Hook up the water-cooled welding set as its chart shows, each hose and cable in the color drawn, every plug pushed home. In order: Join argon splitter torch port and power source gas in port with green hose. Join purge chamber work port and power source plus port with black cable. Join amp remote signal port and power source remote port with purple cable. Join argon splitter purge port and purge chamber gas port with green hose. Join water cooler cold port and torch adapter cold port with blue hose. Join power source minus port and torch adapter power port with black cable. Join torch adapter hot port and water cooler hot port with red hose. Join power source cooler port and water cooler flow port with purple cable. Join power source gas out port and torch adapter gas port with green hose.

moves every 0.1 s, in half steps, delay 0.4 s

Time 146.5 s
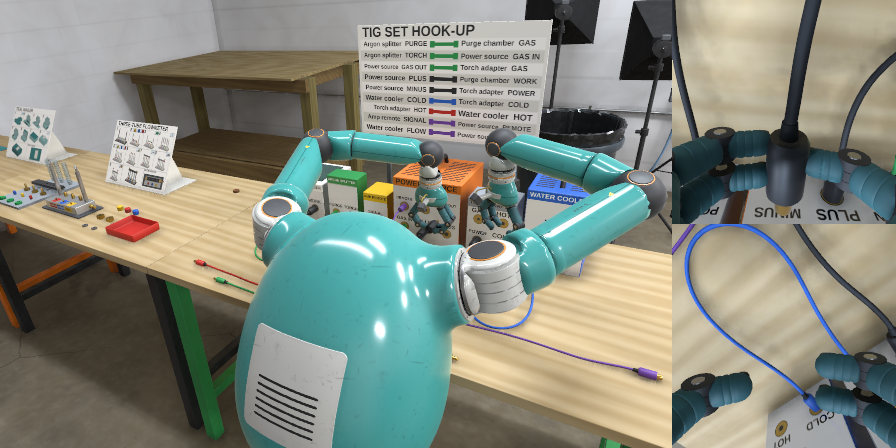C526 R591647513511599504465500594039t500471630i512527631m488527630e629598453 L554664552506599509415500553018t500520629i512485630m488485630e477598561

R499500502497500500500 L523516535
L515502523e511498496
hold
hold
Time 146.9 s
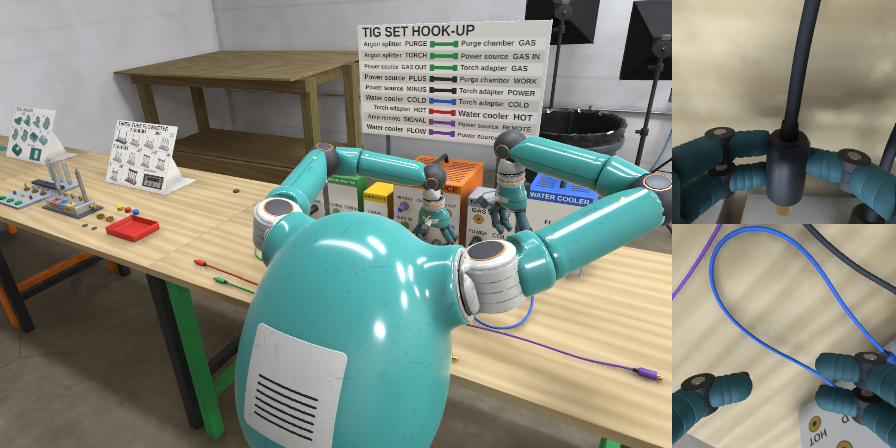C526 R593646506511599503473500596039t500471630i512527631m488527630e631597444 L557681557506599509415500553018t500520629i512485630m488485630e481608562

hold
R502500501 L507496513
L514494524
L515496523500498500500
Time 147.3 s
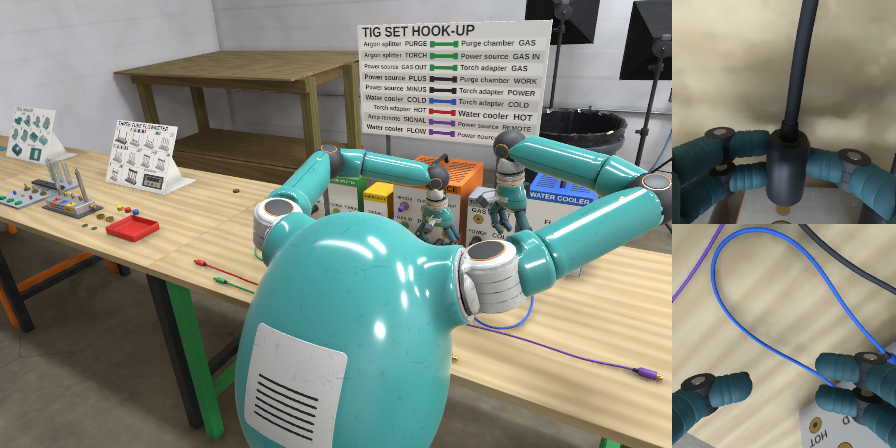C526 R593646506511599502473501596039t500471630i512527631m488527630e631597445 L560682561506599509415500553018t500520629i512485630m488485630e483609561

L513498519
L512500517
L510500516
L510500516
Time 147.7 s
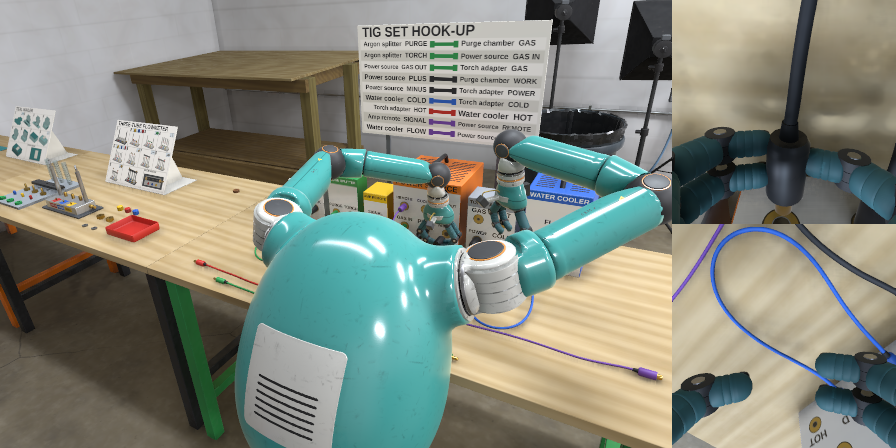C526 R593646506511599502473501596039t500471630i512527631m488527630e631597445 L562681564506599509415500553018t500520629i512485630m488485630e484610561

L510498516
L510498519
L511498522501500498500
L512500523
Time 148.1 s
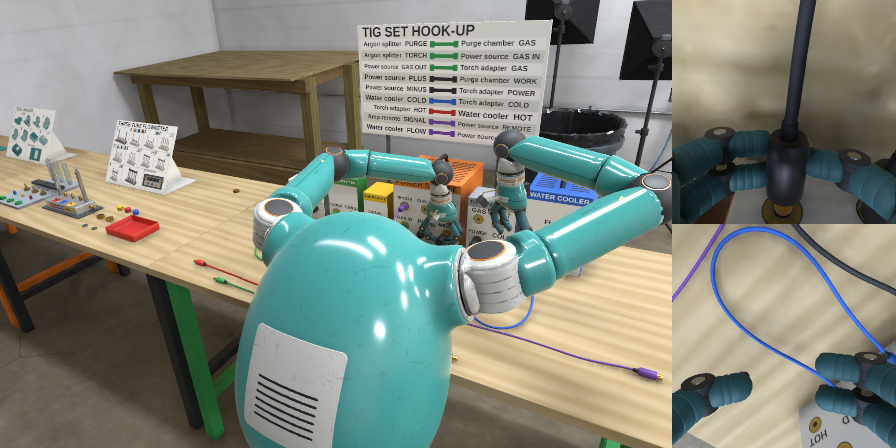C526 R593646506511599502473501596039t500471630i512527631m488527630e631597445 L564681568506599510415500552018t500520629i512485630m488485630e487611560

L514500524
L512498520
L507498513t500483490i500514493m500514493
L502498507
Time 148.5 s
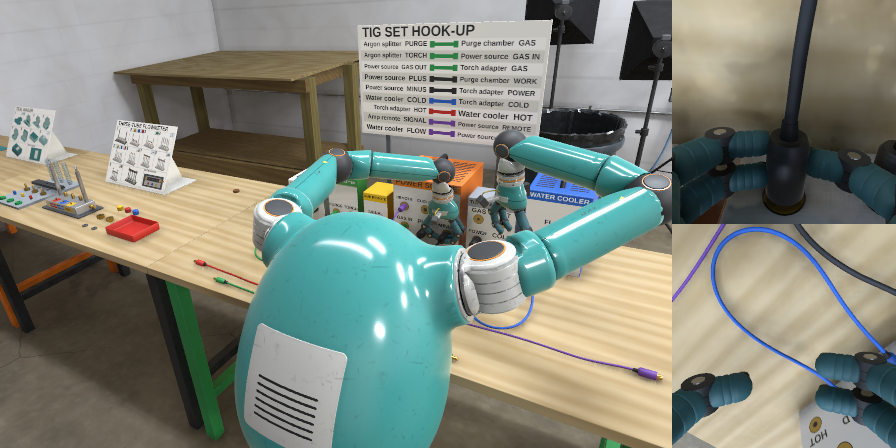C526 R593646506511599502473501596039t500471630i512527631m488527630e631597445 L566681571506599509415500553018t500520629i512485630m488485630e489612559

L497498500
L498498499
hold
hold
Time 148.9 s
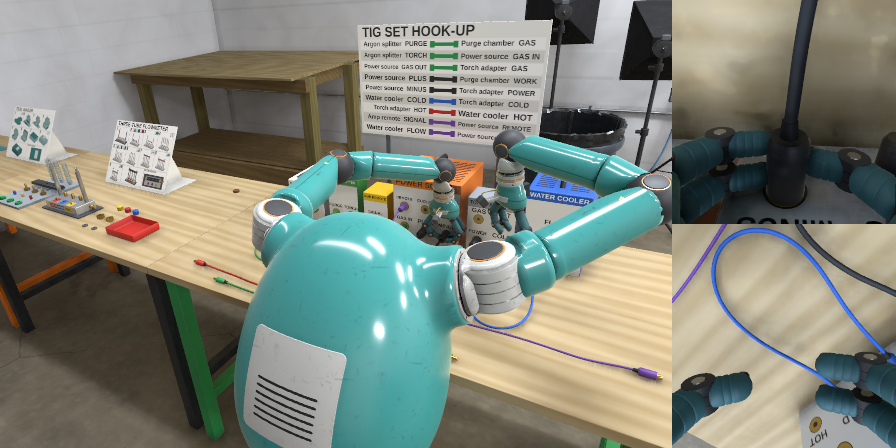C526 R593646506511599502473501596039t500471630i512527631m488527630e631597445 L567681572506599510415500553018t500520629i512485630m488485630e490612558

L500500500t500487493i500511495m500511495
Lt500495498i500504499m500504499
Lt500501500i500499500m500499500
Lt500502500i500498500m500498500
Lt500503499i500497499m500497499
Lt500504500i500496499m500496499
Lt500509501i500489500m500490500
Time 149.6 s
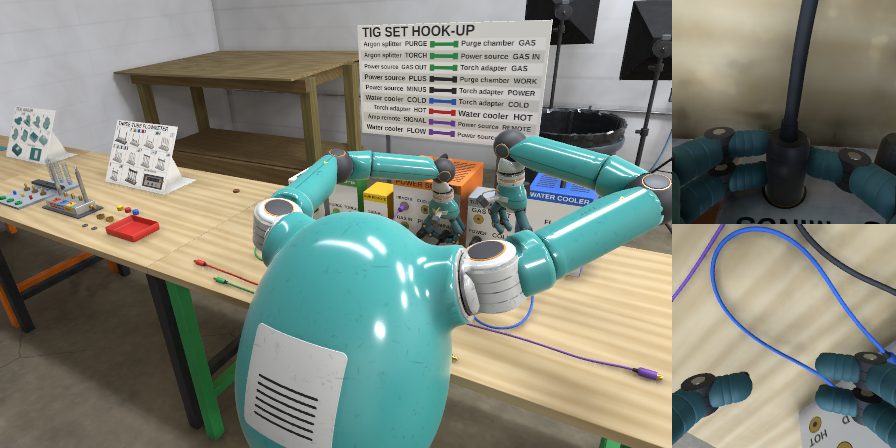C526 R593646506511599502473501596039t500471630i512527631m488527630e631597445 L566681572507599510415501552019t500520630i512484631m488484631e489612559

Lt500506500i500491500
Lt500503500
Li500498500m500498500
hold
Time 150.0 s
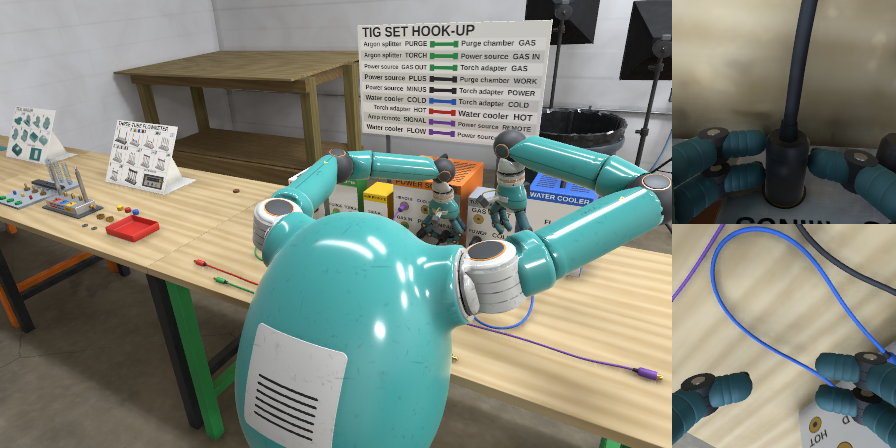C526 R593646506511599502473501596039t500471630i512527631m488527630e631597445 L566681572507599510415500552026t500524629i512481630m488480630e489612559

hold
L498496499
L495474493
R497500500500502500500 L491446485e489464501
R486500501500516500500 L486420479500494500500e486446499
R473500501500530500500 L483408473500488500500
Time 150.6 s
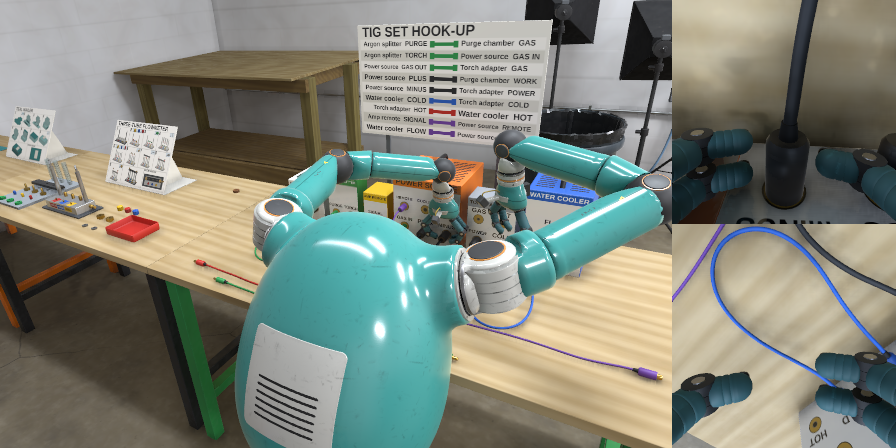C526 R593646506511599502473501596039t500471630i512527631m488527630e631597445 L566681572507599510415500552039t500528630i512473631m488473630e489612559

R468500505501536498500 L480400474500482500500
R465502505500536500500 L475402477499480502500
R466500503500536500500 L454422491499474502500
R468498505500536500500 L429450502499468502500e441460506
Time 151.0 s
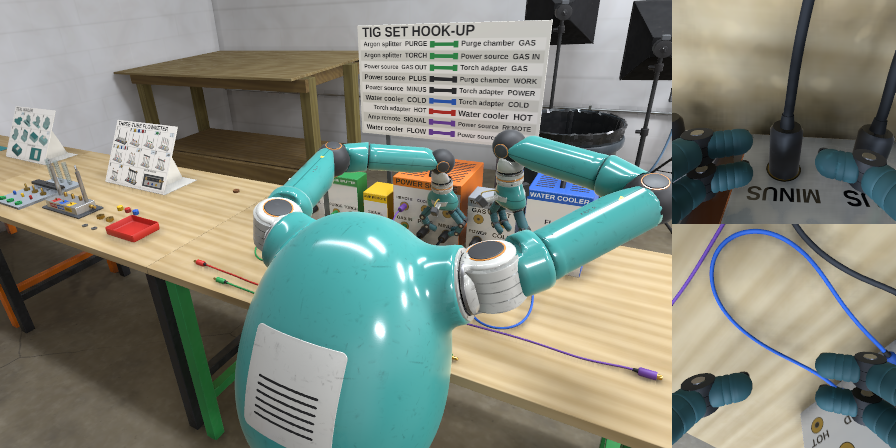C526 R592646506511599502478501598039t500471630i512527631m488527630e631597446 L565671569507599510414500551039t500528630i512473631m488473630e487605559

R467498506500536500500 L408476515499466502500
R467500506500536500500 L399490523500464500500
R466502503500536500500 L395500525500464500500
R466500503500536500500e484486523 L395498525499464502500
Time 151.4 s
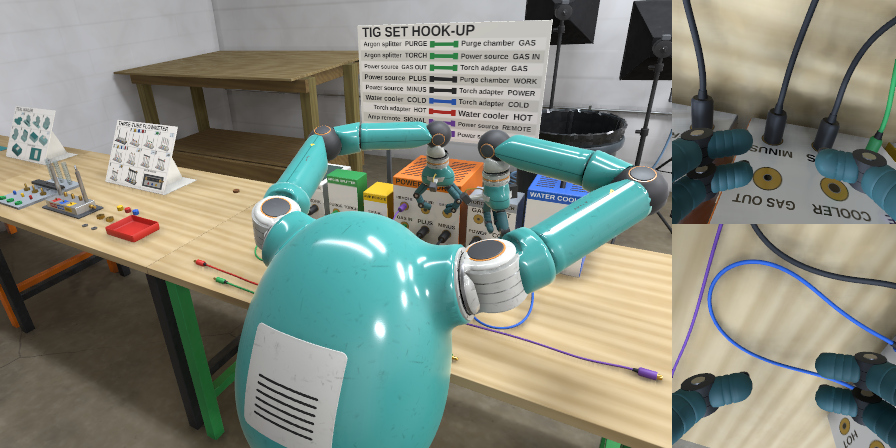C526 R585647507512599499505500600039t500471630i512527631m488527630e628596452 L558651564505599511407501537039t500528630i512473631m488473630e481595559

R468500505500536500500 L395498525499464502500
R469500506500534500500 L393500527500464503500
R480500502500522500500 L393500527500464503500e407494484
L393498527500464500500
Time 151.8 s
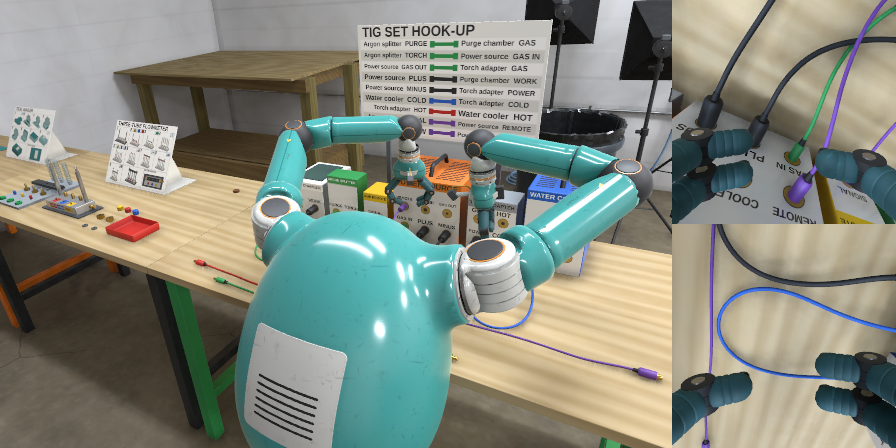C526 R578646508512599496532500595039t500471630i512527631m488527630e625594459 L537647568502599512401501511039t500528630i512473631m488473630e461591561

L395498525500464500500
L395500525499464502500
L395500525499464502500
L395498525500464500500
